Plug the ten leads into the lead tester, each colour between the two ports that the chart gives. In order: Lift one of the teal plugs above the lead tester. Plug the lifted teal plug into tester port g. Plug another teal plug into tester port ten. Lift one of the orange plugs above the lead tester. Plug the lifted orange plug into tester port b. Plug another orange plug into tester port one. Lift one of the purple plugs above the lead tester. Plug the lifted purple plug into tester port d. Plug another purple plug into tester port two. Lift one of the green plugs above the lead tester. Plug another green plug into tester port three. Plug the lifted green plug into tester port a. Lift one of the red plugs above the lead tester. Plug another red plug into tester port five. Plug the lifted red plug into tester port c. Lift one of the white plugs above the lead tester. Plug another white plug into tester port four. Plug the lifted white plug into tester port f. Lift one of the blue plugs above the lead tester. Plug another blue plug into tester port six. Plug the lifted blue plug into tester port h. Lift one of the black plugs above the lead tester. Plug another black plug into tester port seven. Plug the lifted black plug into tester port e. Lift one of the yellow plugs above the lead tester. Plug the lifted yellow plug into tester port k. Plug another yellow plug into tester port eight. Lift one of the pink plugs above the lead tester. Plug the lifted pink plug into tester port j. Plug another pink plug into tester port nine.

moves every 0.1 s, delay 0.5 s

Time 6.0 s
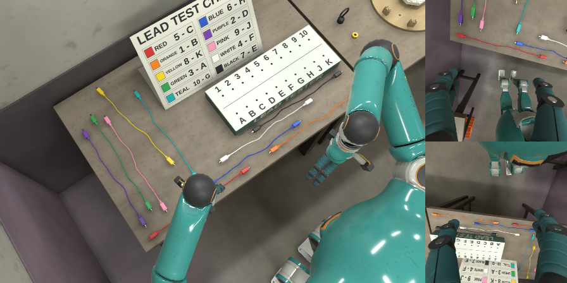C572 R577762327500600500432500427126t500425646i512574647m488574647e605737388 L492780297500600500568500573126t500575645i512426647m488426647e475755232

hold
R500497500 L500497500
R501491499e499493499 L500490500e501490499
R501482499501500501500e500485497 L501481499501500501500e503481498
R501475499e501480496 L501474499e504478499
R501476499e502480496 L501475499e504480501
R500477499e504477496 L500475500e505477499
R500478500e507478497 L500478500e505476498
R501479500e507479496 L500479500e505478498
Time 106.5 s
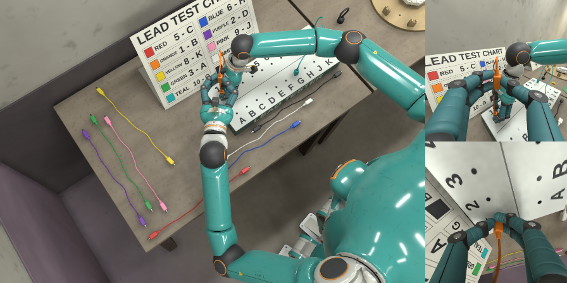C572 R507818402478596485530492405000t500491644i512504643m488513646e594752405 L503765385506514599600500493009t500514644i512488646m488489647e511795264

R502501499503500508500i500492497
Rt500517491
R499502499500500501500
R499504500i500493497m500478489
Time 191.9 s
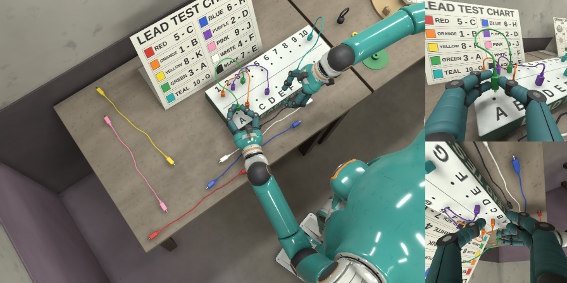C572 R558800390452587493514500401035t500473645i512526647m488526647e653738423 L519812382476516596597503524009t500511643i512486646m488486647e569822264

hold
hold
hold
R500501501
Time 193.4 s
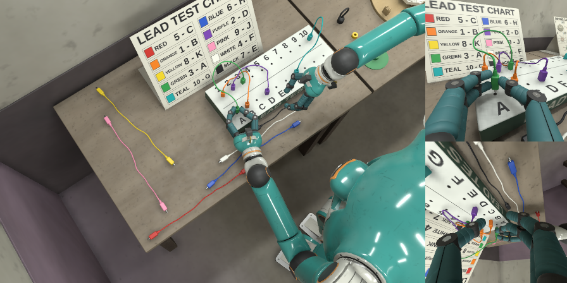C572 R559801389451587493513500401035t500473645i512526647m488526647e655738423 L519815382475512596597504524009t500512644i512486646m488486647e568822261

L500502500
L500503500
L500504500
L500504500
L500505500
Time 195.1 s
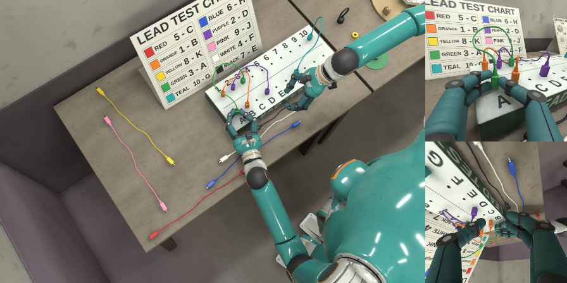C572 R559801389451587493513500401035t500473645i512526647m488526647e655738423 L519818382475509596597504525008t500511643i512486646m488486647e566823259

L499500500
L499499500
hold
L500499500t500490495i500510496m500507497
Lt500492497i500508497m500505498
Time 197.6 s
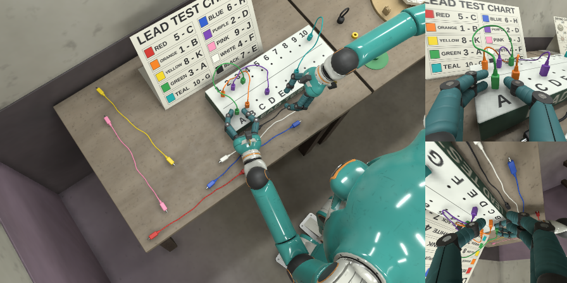C572 R559801389451587493513500401035t500473645i512526647m488526647e655738423 L519818382475510596597504525027t500522645i512479646m488477647e566823259

L497481456493504503500
L491480456491506504500
L485481459489507504500
L480486464488508505500
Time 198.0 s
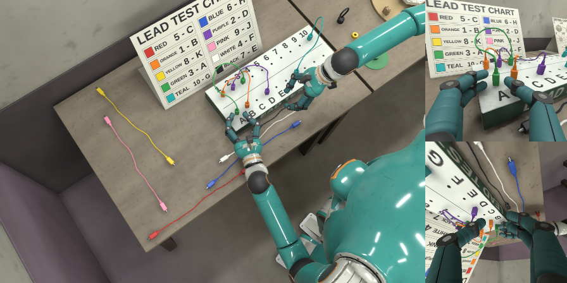C572 R559801389451587493513500401035t500473645i512526647m488526647e655738423 L520817376475511596597504525028t500523645i512479646m488477647e568823255

L476492468487509505500
L472496471486509505500
L469497472485509506500
L469499473485509506500
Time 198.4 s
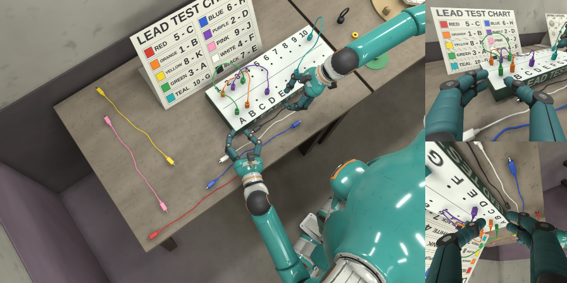C572 R559801389451587493513500401035t500473645i512526647m488526647e655738423 L520810360479517596598509520028t500523645i512479646m488478647e565823240

L471499473485509506500
L471500471485508506500
L471500470486508506500
L472500471486509505500e473472489
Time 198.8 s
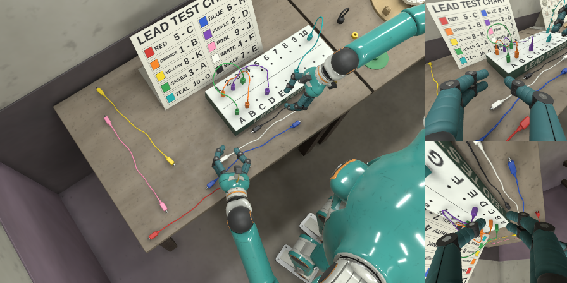C572 R559801389451587493513500401035t500473645i512526647m488526647e655738423 L510806343490536593598519503028t500523645i512479646m488478647e545817228

L472499472485509505500e475473493
L473499474485509506500
L476500475485509506500
L477502477485509506500
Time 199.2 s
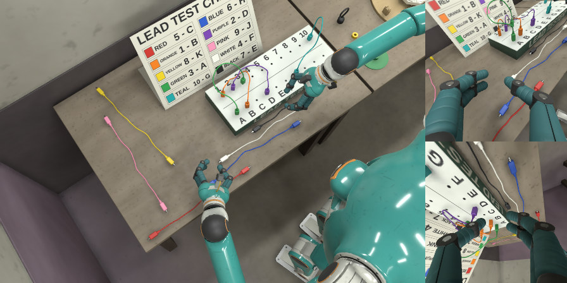C572 R559801389451587493513500401035t500473645i512526647m488526647e655738423 L499806332496554584596526488028t500523645i512479646m488478647e526804219

L477502478485508506500
L477503479485508506500
L477503480485509505500
L477504480485509506500
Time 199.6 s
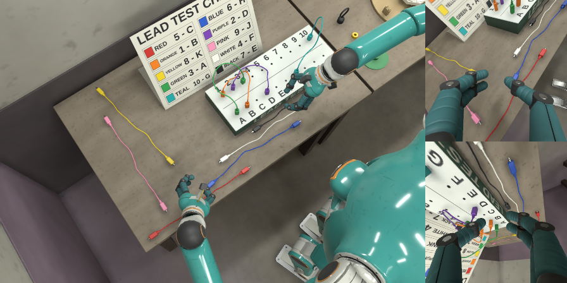C572 R559801389451587493513500401035t500473645i512526647m488526647e655738423 L485806318502572569590529467028t500523645i512479646m488478647e516791215

L477505480485508506500m500501500
L478505480486508506500
L478504480486509506500
L478505479485509506500
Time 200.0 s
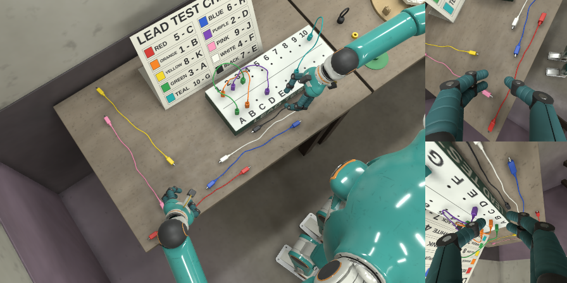C572 R559801389451587493513500401035t500473645i512526647m488526647e655738423 L476807307503586551582527449028t500523645i512479646m488478647e508781215

L478506480485508506500
L480509481487507505500
L483513483489507505500
L488516488492505504500
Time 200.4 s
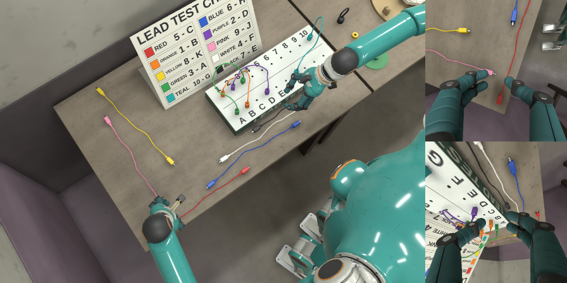C572 R559801389451587493513500401035t500473645i512526647m488526647e655738423 L466809298501595531572520434028t500523645i512479646m488478647e503773218

L493516494495503502500
L496513498497501501500
L498510499
hold
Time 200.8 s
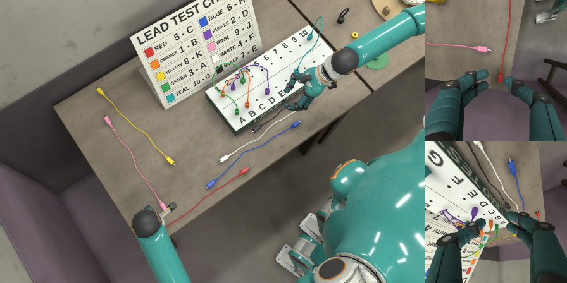C572 R559801389451587493513500401035t500473645i512526647m488526647e655738423 L456812288496599510562510422027t500523645i512479646m488479647e499768221

hold
L500500500
hold
L500501500i500499500
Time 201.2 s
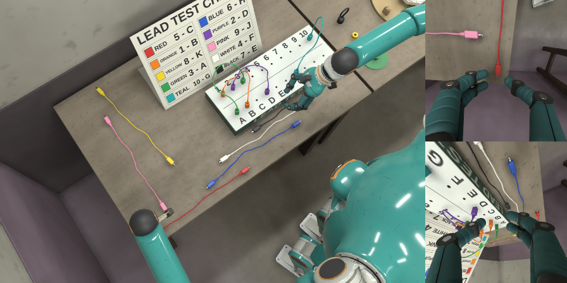C572 R559801389451587493513500401035t500473645i512526647m488526647e655738423 L453819284493600501558505418027t500523645i512479646m488479647e499768223

L500504500t500497499i500502500m500503499
L501510500t500498500m500502500
L501518501500499500500t500496499m500503499
L501522502500498500500t500491497i500506498m500507498
L501518501t500499500i500501500m500501500
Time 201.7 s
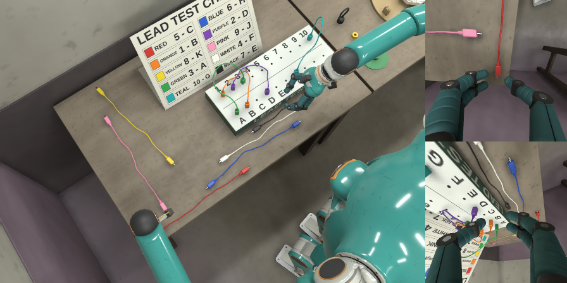C572 R559801389451587493513500401035t500473645i512526647m488526647e655738423 L452820284493600501558505418027t500523645i512479646m488479647e499769223

L501512500t500496499i500504499m500504499
L500508500t500505502i500498501m500496501
L500508500i500498501m500497501
L500507500
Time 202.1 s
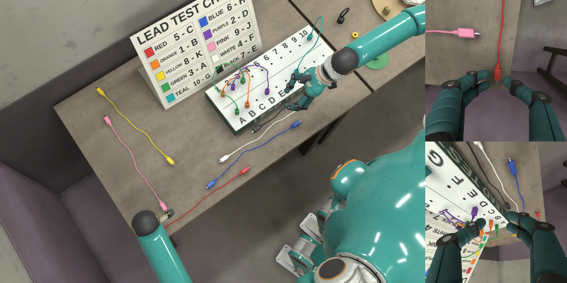C572 R559801389451587493513500401035t500473645i512526647m488526647e655738423 L453826285493600501559505419022t500520645i512480646m488481646e500771223

L500505500
Lt500497501i500504500m500504500
hold
Li500504500m500504500
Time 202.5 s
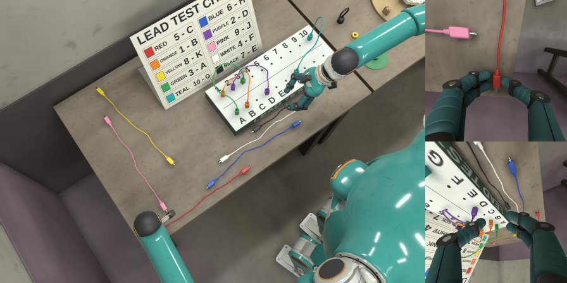C572 R559801389451587493513500401035t500473645i512526647m488526647e655738423 L453831285493600501559505420018t500518644i512483646m488483646e501774224

Lt500497500i500504500m500504500
Lt500496500i500504500m500504500
Li500504500m500504500
Li500504500m500504500
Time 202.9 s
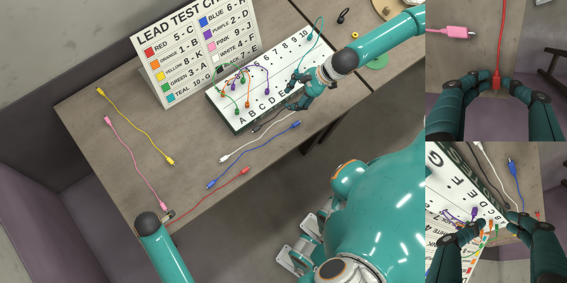C572 R559801389451587493513500401035t500473645i512526647m488526647e655738423 L453831285493600501559505420019t500518645i512483646m488483646e501774224

Lt500499500i500501500m500501500
Lt500494498i500504498m500504498
Lt500488495i500508496m500508496
Lt500484493i500511495m500511495
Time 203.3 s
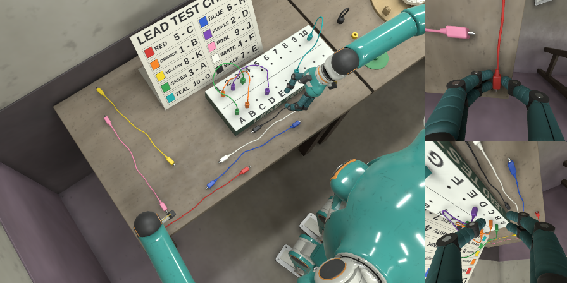C572 R559801389451587493513500401035t500473645i512526647m488526647e655738423 L453831285493600500559504420013t500517645i512487646m488487646e501774224

Lt500485494m500510496
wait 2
L501500501501500500500
L502493502502500499500
L504481503503500496500
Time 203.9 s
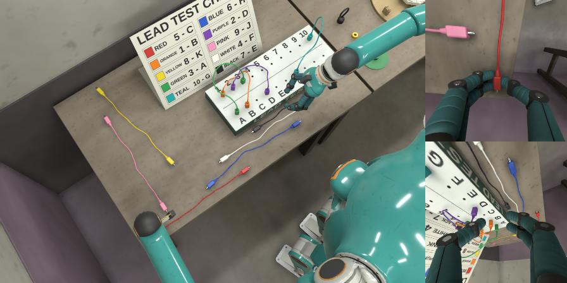C572 R559801389451587493513500401035t500473645i512526647m488526647e655738423 L453832285493600501559504419009t500515644i512489646m488490646e501774224

L506471504505500494500
L508466506506500491500t500489496i500508497m500508497
L509464507508500489500t500491497i500507498m500506498
L511464508509500487500
L515466509509500486500i500507497
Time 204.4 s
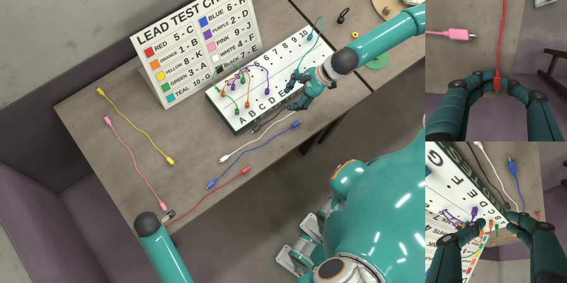C572 R559801389451587493513500401035t500473645i512526647m488526647e655738423 L454830285495600502559505420009t500515644i512489646m488489646e501774223

L518467512509500485500m500507497e495487501
L521467514510500485500e495485500
L523467516510500485500t500489496i500509497m500508497e496485499
L526468518510501485500t500487495i500510496m500509496e497491501
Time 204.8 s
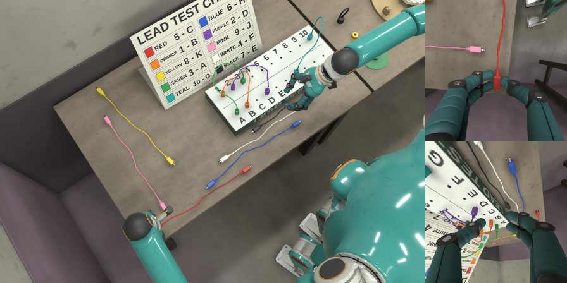C572 R559801389451587493513500401035t500473645i512526647m488526647e655738423 L458815288508599513560506420009t500515645i512489646m488489646e499770223

L529471520510500485500t500486494i500511496m500510496e499500504
L530471522510500485500i500511495e500505506
L531472521510500485500t500489495i500509496m500508496
L531473521510500485500t500487494i500511495m500510496
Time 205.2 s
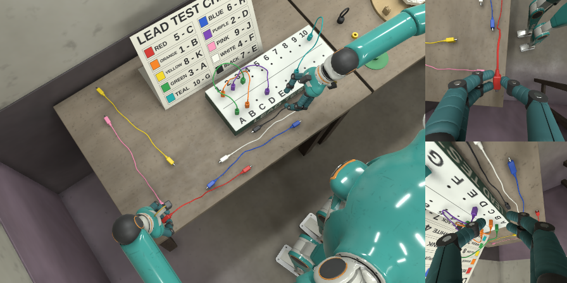C572 R559801389451587493513500401035t500473645i512526647m488526647e655738423 L465802293526593525561504421009t500515645i512489646m488489646e497765224

L530472521510500485500
L530474521510501485500
L530475521510500485500
L531474522510500485500t500489495i500509496m500508496
